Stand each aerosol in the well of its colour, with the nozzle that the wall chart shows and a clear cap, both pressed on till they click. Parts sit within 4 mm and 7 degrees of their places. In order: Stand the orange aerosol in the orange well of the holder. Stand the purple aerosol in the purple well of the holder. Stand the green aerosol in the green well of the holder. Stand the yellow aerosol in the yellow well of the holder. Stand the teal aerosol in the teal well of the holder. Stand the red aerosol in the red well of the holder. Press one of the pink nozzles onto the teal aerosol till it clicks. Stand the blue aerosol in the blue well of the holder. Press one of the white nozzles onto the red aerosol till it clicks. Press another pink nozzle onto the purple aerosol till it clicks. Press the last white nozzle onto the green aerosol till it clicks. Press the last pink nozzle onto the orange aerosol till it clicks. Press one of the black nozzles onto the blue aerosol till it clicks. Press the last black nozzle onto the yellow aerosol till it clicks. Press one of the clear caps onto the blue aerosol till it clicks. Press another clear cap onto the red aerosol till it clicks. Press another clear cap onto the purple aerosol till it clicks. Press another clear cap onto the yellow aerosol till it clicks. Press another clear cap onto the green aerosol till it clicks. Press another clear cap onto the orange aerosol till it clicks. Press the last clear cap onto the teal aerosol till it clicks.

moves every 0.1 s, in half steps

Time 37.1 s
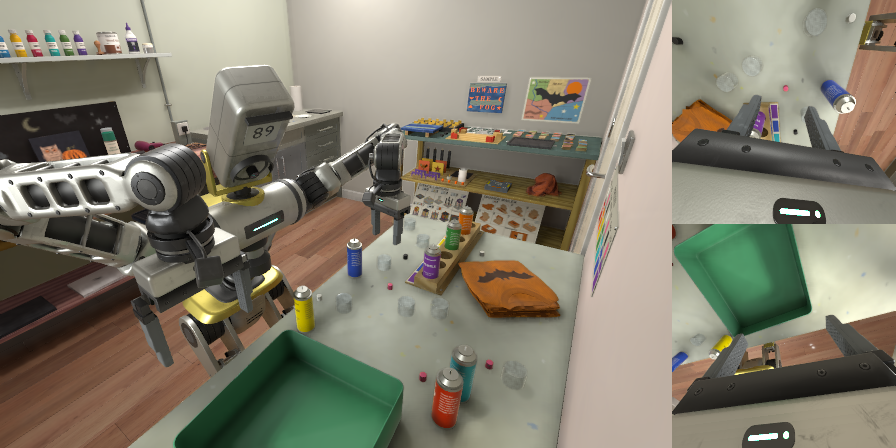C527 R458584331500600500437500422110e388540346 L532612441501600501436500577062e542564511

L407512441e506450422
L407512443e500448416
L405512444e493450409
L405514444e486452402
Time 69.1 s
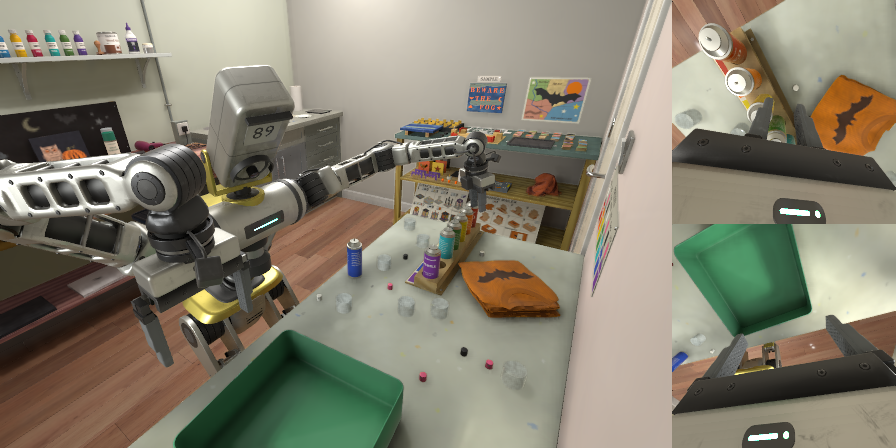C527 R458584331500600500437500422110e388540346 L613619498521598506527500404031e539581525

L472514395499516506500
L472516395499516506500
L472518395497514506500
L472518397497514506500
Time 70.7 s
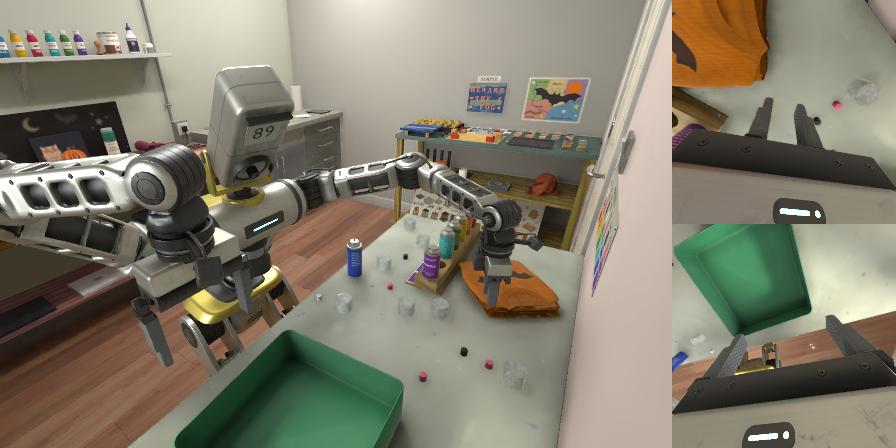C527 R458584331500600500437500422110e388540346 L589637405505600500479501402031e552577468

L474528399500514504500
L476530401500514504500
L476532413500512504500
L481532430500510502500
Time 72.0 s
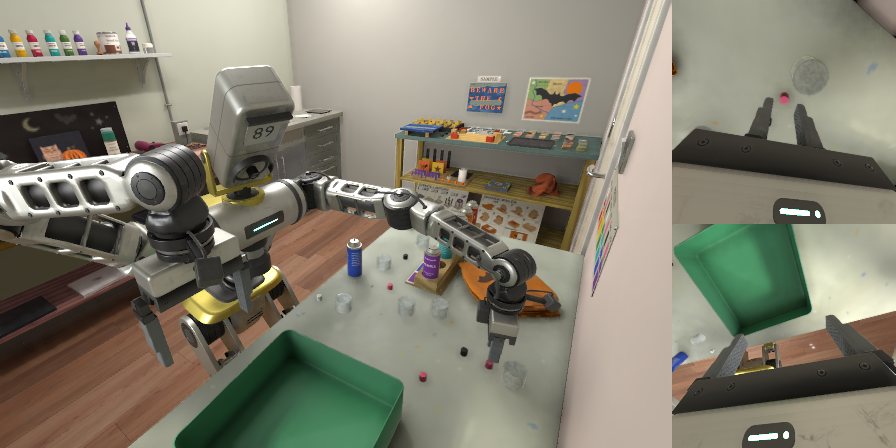C527 R458584331500600500437500422110e388540346 L582649378500600500466500406031e541589437

L498522500
L498542502
L498544502
L500532500
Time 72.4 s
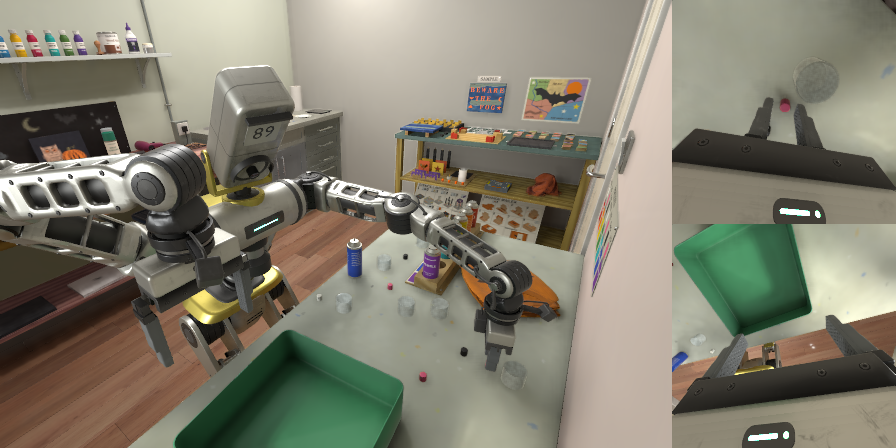C527 R458584331500600500437500422110e388540346 L582655379500600500466500406031e541592438

L498518498
hold
L500500500
L500500500500502500469
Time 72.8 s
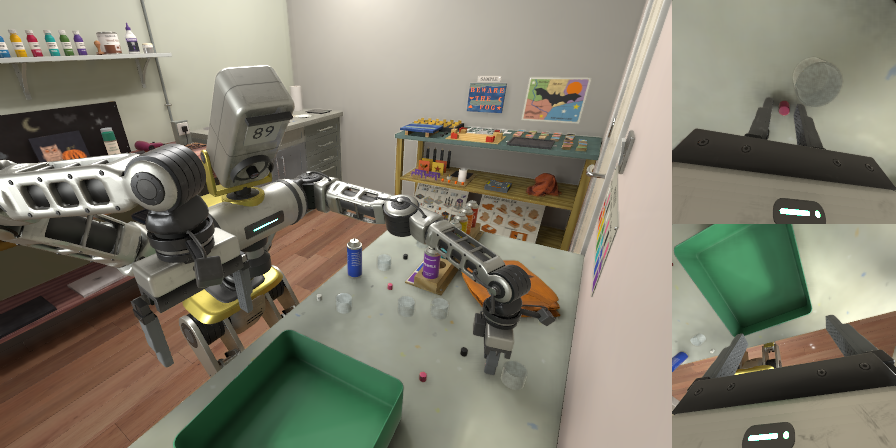C527 R458584331500600500437500422110e388540346 L582658378500600500465500406030e541593437

hold
L500500500
hold
L500498502
L501492506
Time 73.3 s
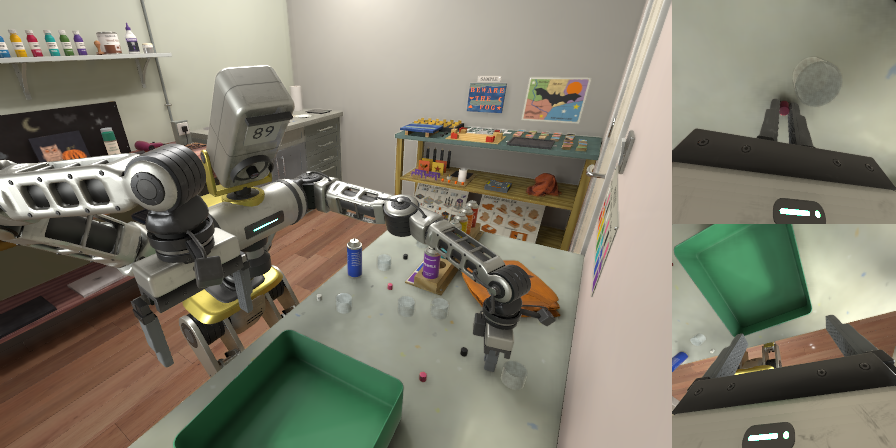C527 R458584331500600500437500422110e388540346 L581658378500600500465500406014e541593437

L503482514
L502468538
L501456566e547446589
L502452585
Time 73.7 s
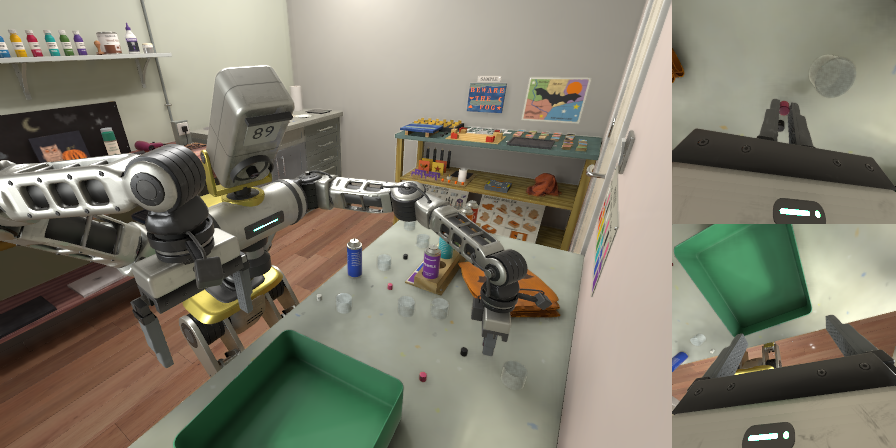C527 R458584331500600500437500422110e388540346 L582651386501600500465500406014e548586449

L501456591500498502500
L503460593
L505462595
L505462595
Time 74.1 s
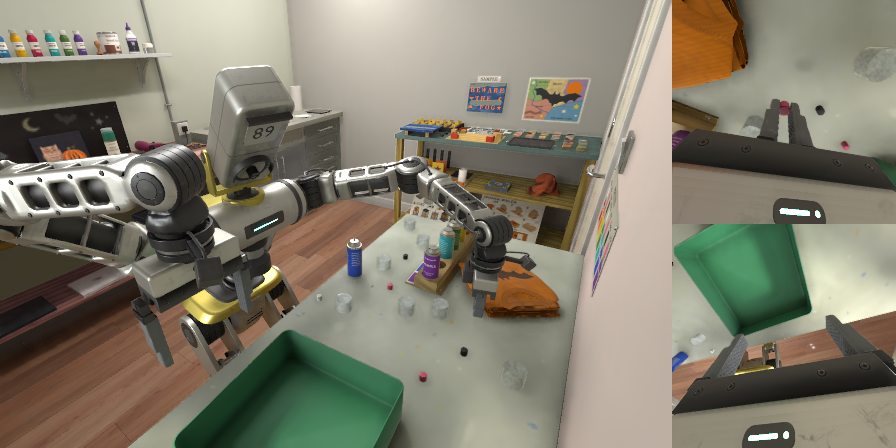C527 R458584331500600500437500422110e388540346 L583642406500600500466500406014e553578472

L503462595
L503464595
L503466595
L505466595
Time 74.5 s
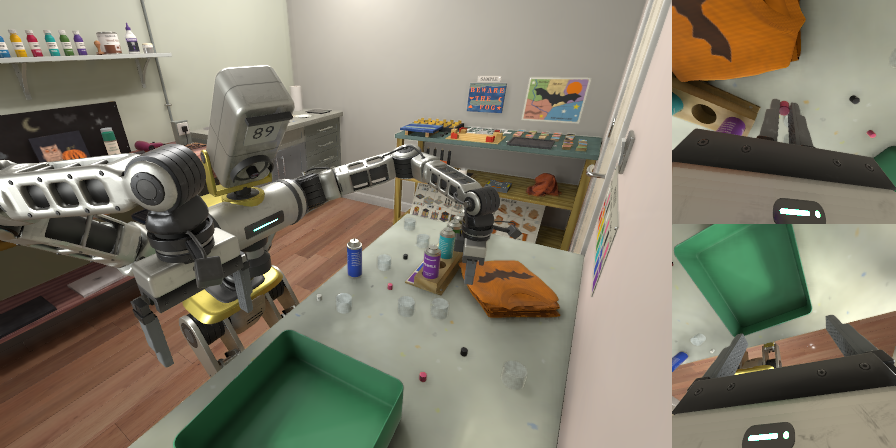C527 R458584331500600500437500422110e388540346 L583634427500600500466500406014e552575493

L505466595
L503468595e476500578
L503468595e472502576
L503470597
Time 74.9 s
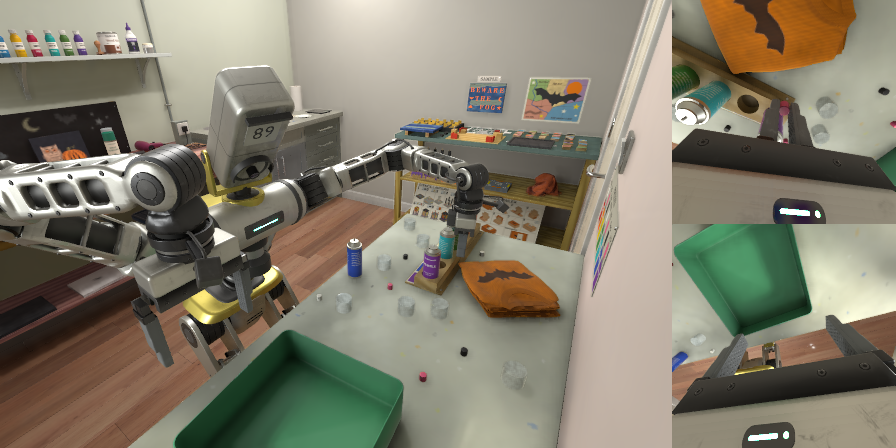C527 R458584331500600500437500422110e388540346 L584627448500600500466500406014e547576510

L505470597
L505472597
L503474595
L504480585
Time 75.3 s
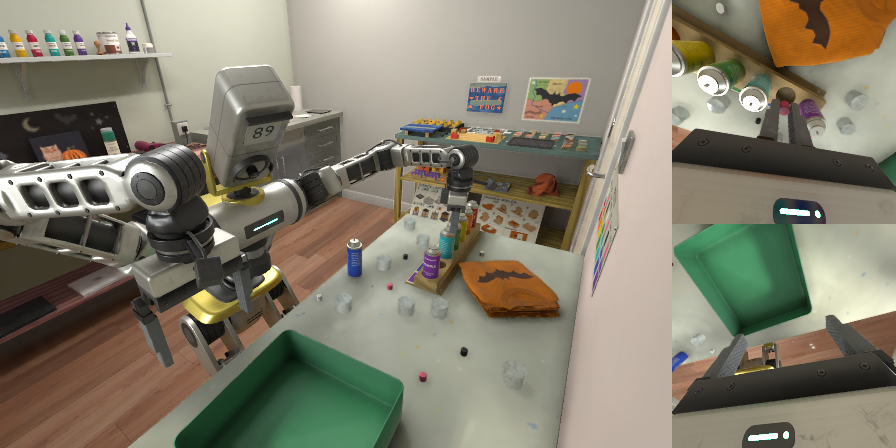C527 R458584331500600500437500422110e388540346 L584621469500600499465500406014e540581524

L503486571
L502496542
L500506516
L502510502
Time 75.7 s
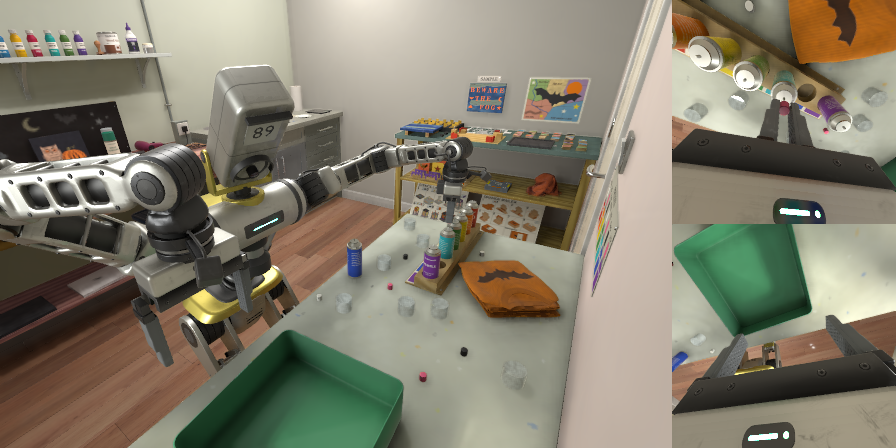C527 R458584331500600500437500422110e388540346 L585620479500600500465500406014e537584529

L500510500
L500506500
hold
hold
hold
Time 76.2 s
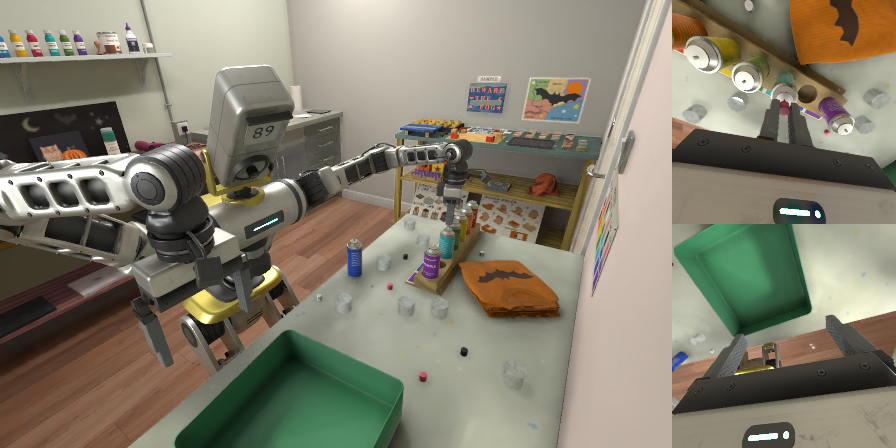C527 R458584331500600500437500422110e388540346 L585621479500600500466500406014e536584530

hold
L500508498
L498516498500502500500
L498522498
L500526500
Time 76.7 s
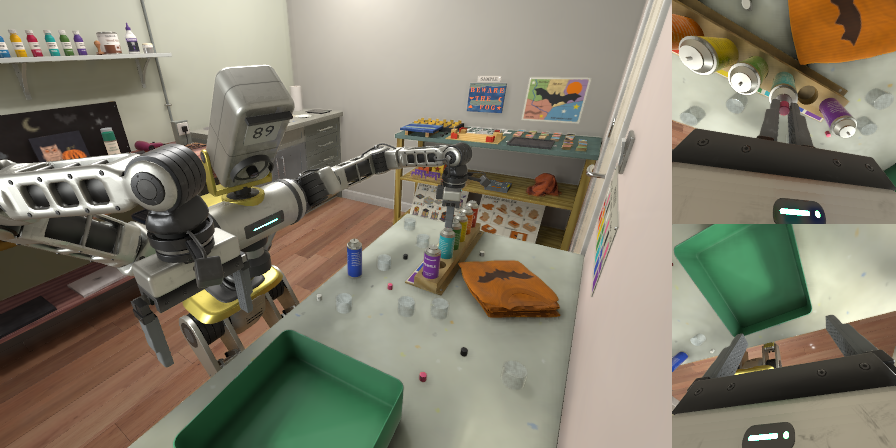C527 R458584331500600500437500422110e388540346 L585624479500600500465500406014e536585530

L500528500
L500536500
L500542502
L500546502
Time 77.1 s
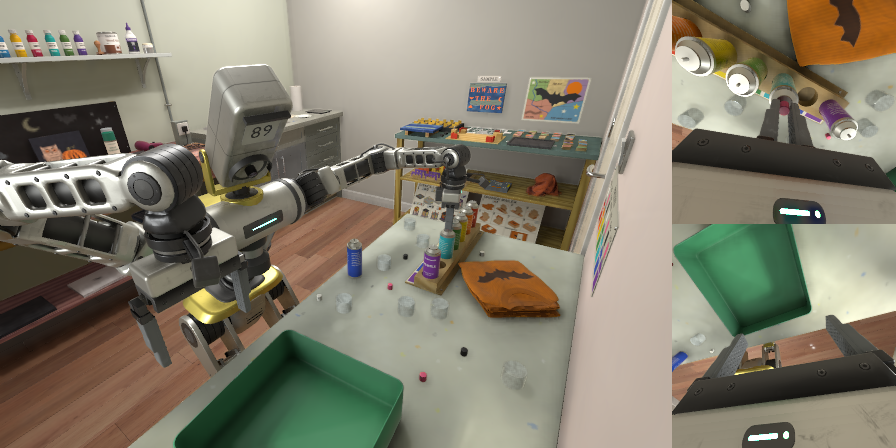C527 R457584331500600500437500422110e388540346 L585625479502600500465500406014e536586530

L502548502
L500546502
L500548502
hold
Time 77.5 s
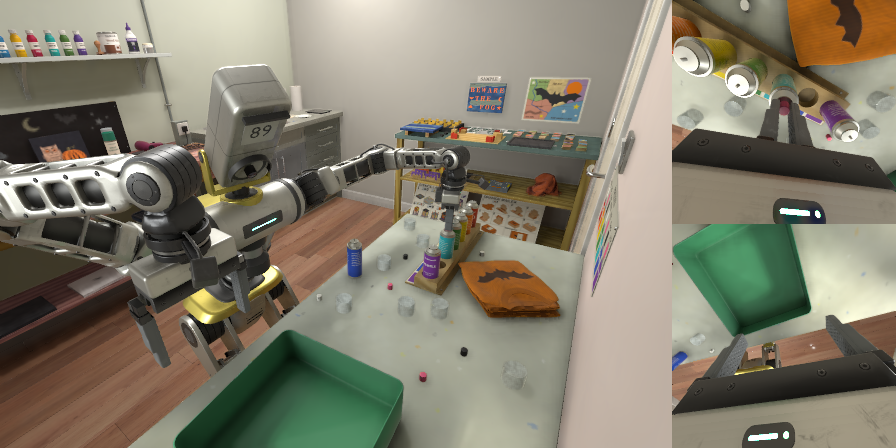C527 R457584331500600500437500422110e388540346 L585625479502600500465501406014e536586530

hold
L500526502
L500506502499500506517
L500502502
L500498500
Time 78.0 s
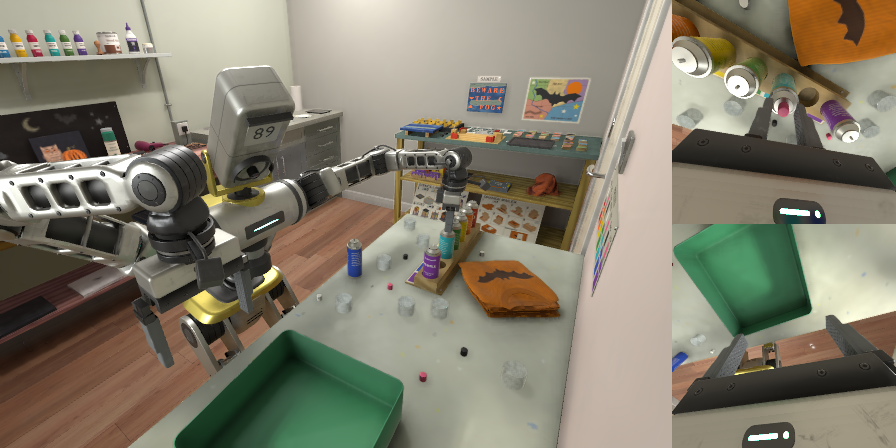C527 R458584331500600500437500422110e388540346 L585626479500600500465500406031e536586530

hold
L502496498
L502482500
L500462500
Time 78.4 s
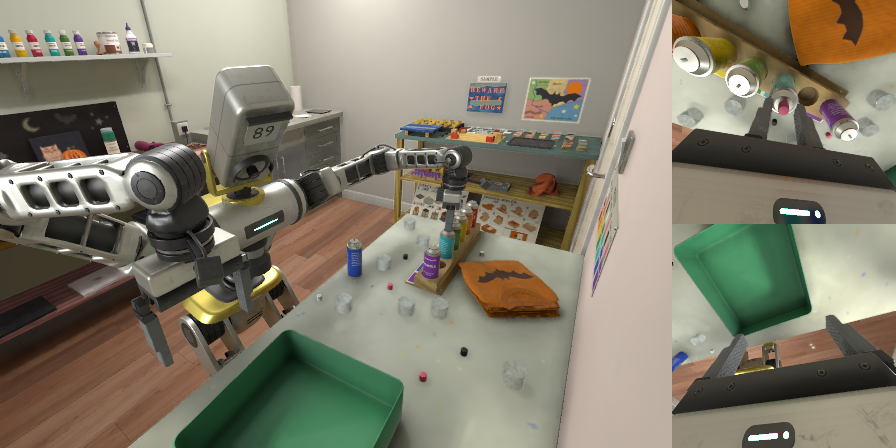C527 R458584331500600500437500422110e388540346 L585625479500600500465500406031e536586530

L498442500500500498500
L498434498
L500446498500500498500e503478492
L500464498500500496500
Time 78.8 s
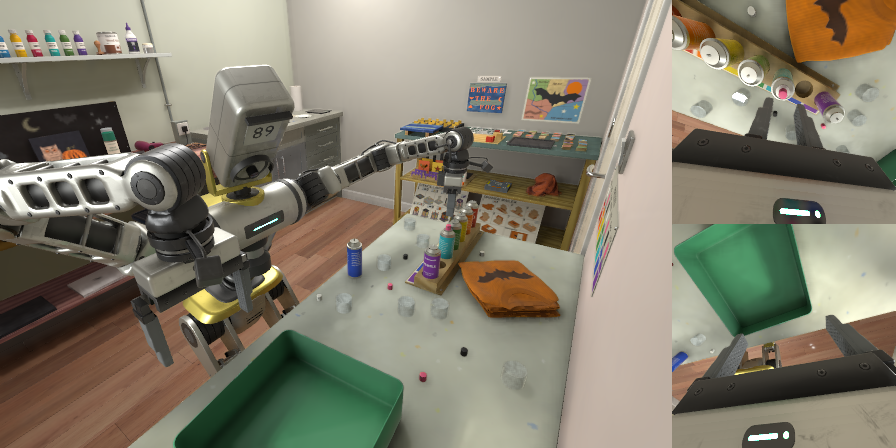C527 R458584331500600500437500422110e388540346 L585612479501600500465500406031e537582528

L500482500
hold
L500500500
hold
hold
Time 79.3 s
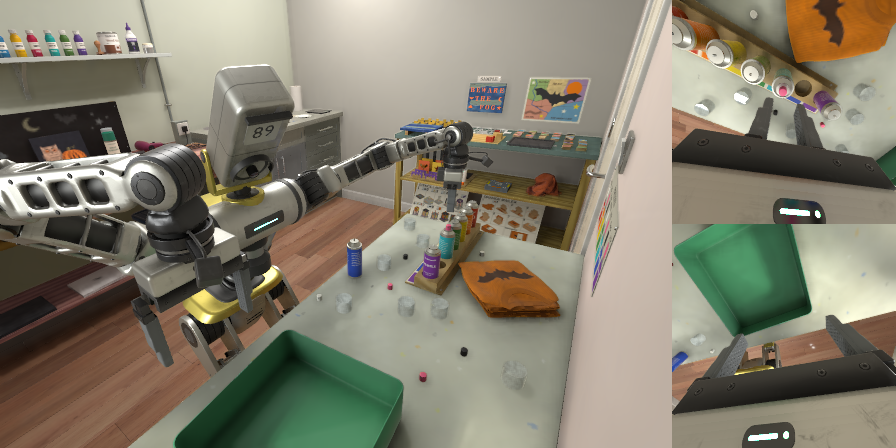C527 R458584331500600500437500422110e388540346 L584609479502600500465501406031e537581528

B499500495
B498500488
B497500479
R498500500 L500500498500502500500 B496500471
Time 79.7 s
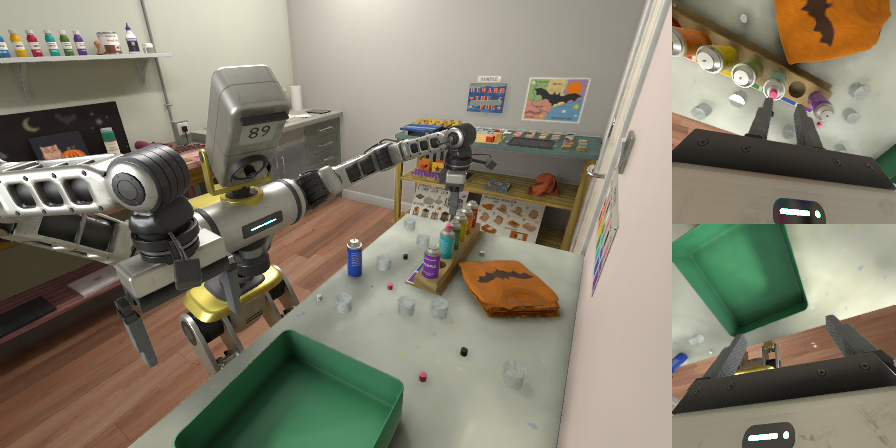C527 R452584331500600500433500425110e384540348 L585609472502600500460501408031e540581525

B494500462
B493500455
R498500500 B492501448
L500500498 B492501442
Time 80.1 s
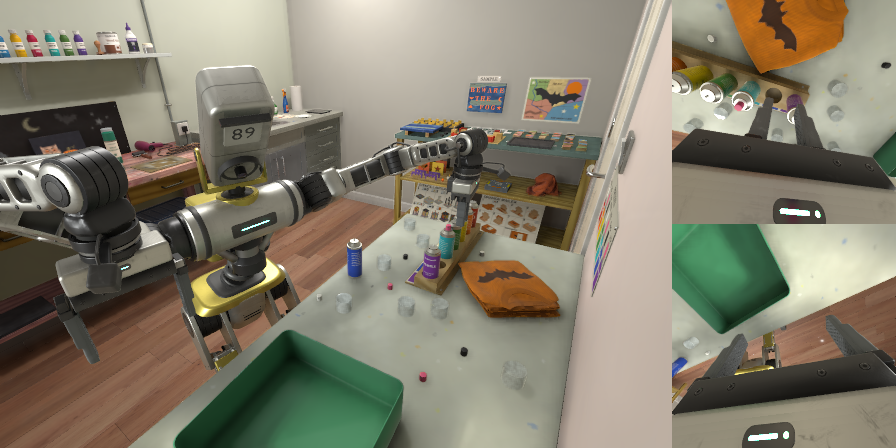C527 R433584332500600500423500436110e369540357 L585609453502600499447501415031e547581512

B491501436
B490500430
R498500500 B489500426
B488501423
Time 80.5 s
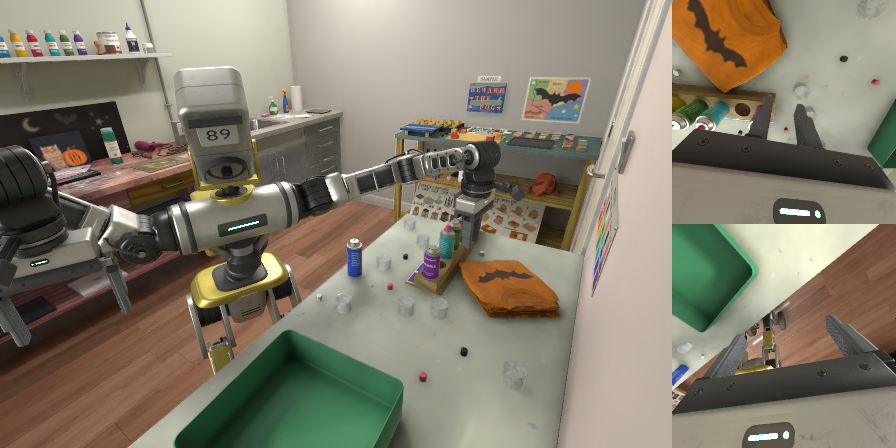C527 R405584338500600500411500453110e349540376 L580609423502600499430501428031e555581490

B488501420
L500500500 B488501418
B488501418
B488501419
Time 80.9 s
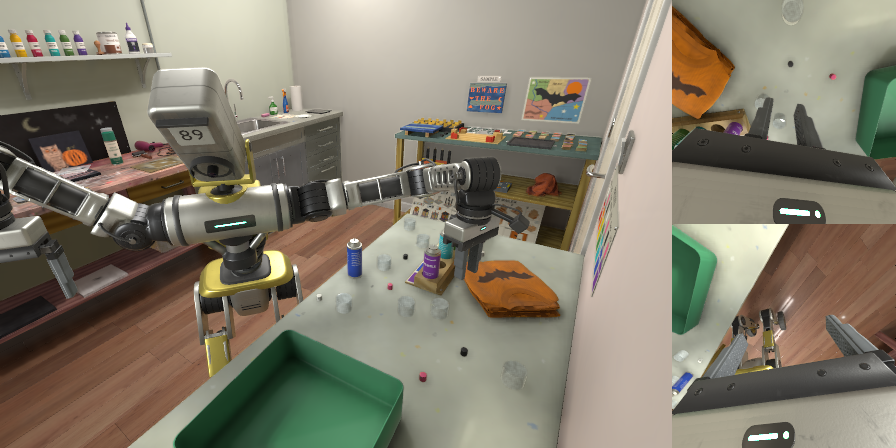C527 R376584353500600500403500477110e331540403 L566609392502600499415501448031e559580463

B488501420
B488501421
B489501424
B489500428
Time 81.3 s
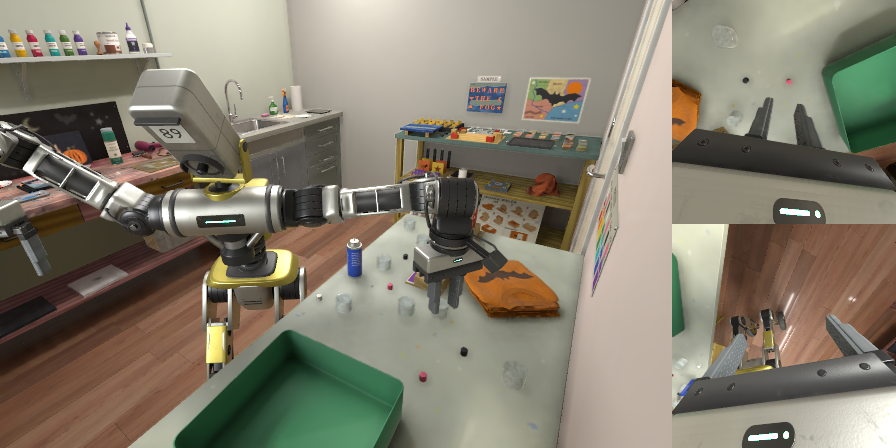C527 R353584373500600500400500500110e321540433 L547609367501600498405501469031e556580437

B490500433
B491501439
B492501445
L502502500 B493500452
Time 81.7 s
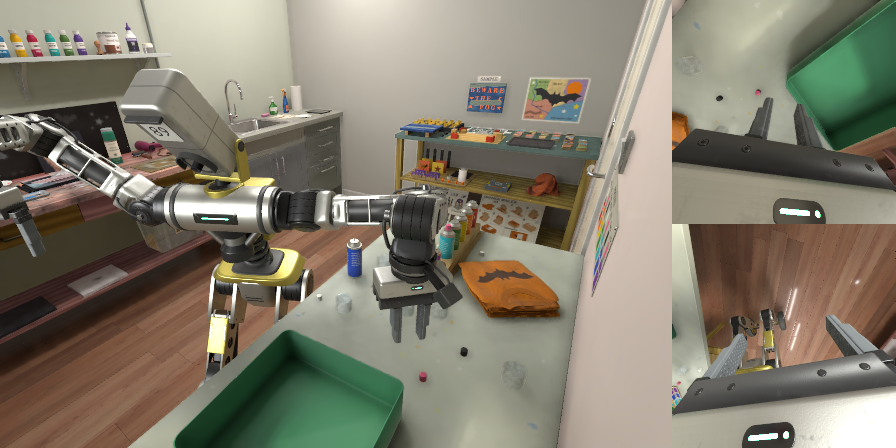C527 R338584392500600500402500518110e317540458 L528609351501600498401501487031e550580417

B494500459
B495500467
R502500498 L502500500 B496500475
L502500500 B498500483
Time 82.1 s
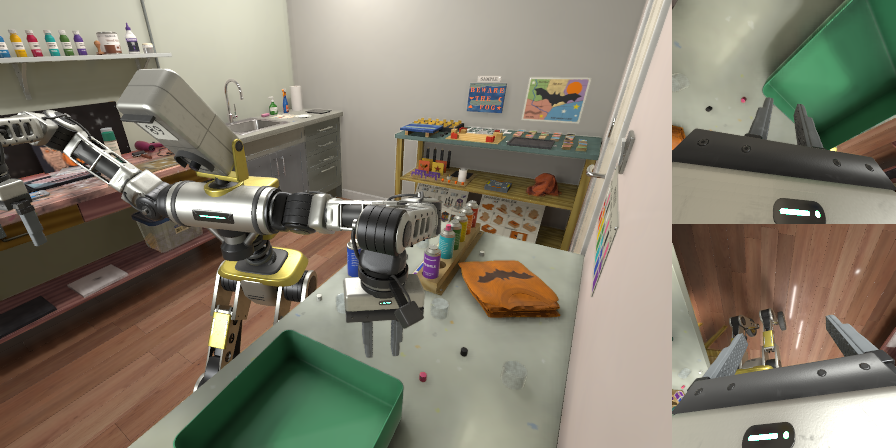C527 R332584403500600500404500527110e318540472 L517609344501600498400501496031e544581407

R502500498 L504500502 B499500492
B496500498
B487500501
B475500501
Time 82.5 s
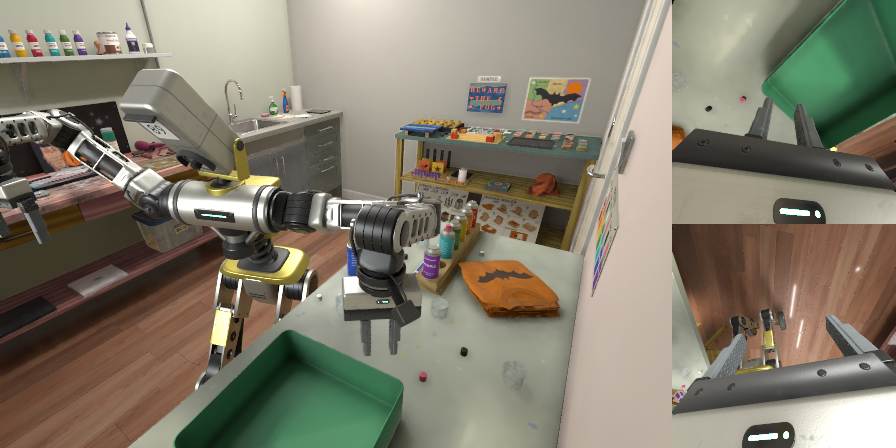C527 R333584406500600500404500528110e319540475 L518610347501600498400501497031e544581408

L500498502 B463500500
B453500500
B445500500
B440500500
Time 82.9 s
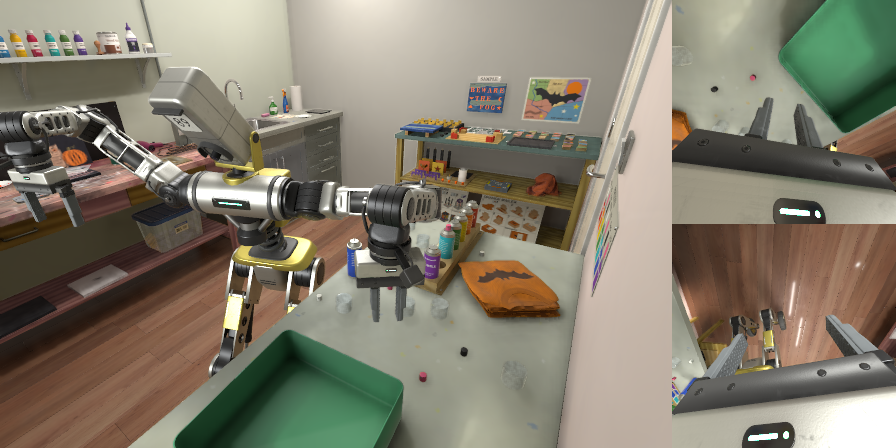C527 R339584427500600500404500528110e324540494 L524609367501600498400501497031e550581427

B436500500
B435500500
R500500500 B436500500
B439500500
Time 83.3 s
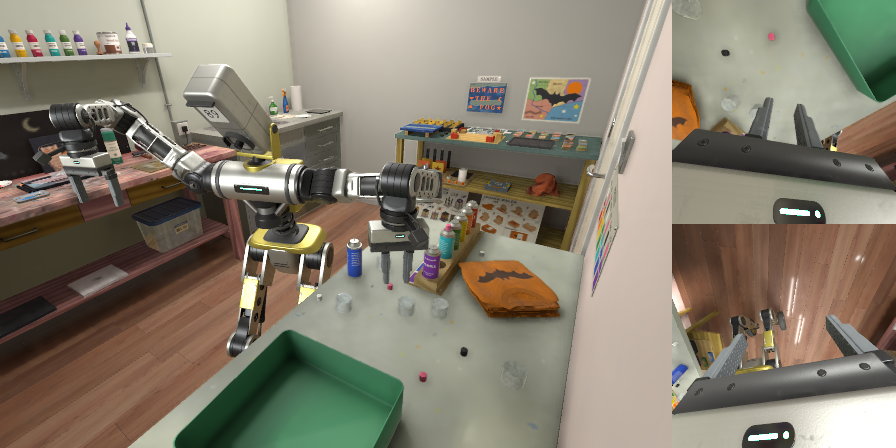C527 R346584451500600500404500528110e332540521 L531609391501600498400500497031e558581454

B444500500
B452500500
B462500500
B472500501
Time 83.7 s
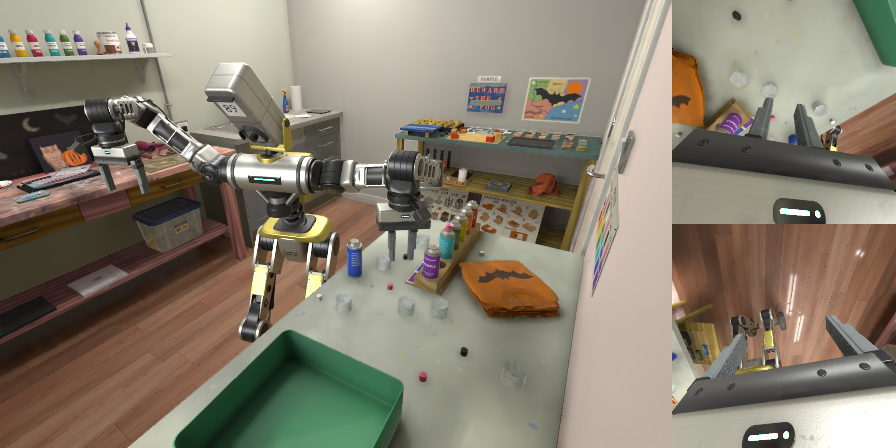C527 R352584473500600500404500528110e338540541 L537609414501600498400500497031e564581475

B483500501
hold
B501500505
B504500513
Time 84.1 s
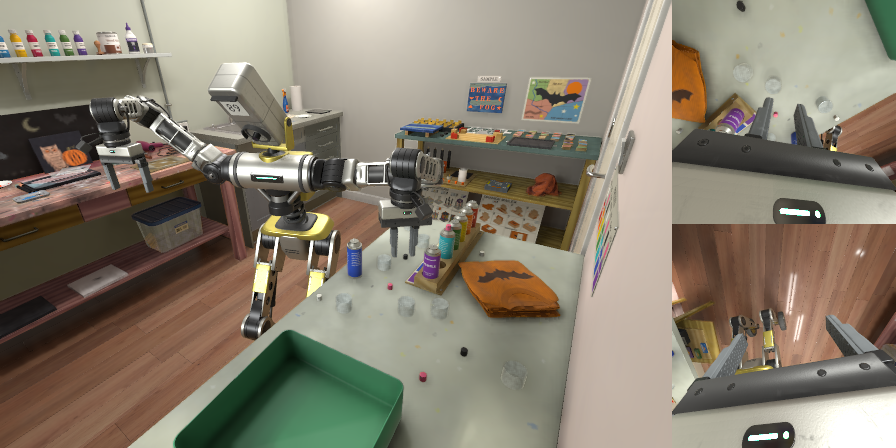C527 R354584475500600500404500527110e339540545 L539609417501600498400501496031e565581479

B505500521
L502500502 B506500529
B507500537
R502500498 L502500500500498500500 B509501544
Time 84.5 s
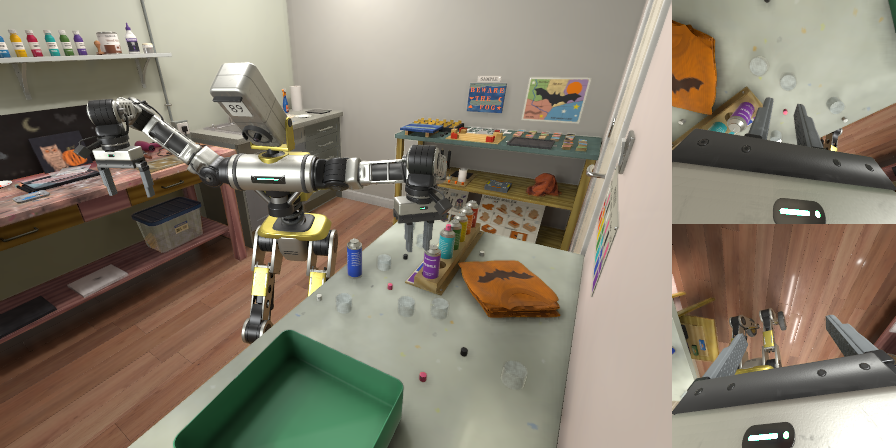C527 R360584462500600500402500517110e338540533 L550609423501600498401501486031e569581487

B510501550
B512501557
B513500563
B514501568
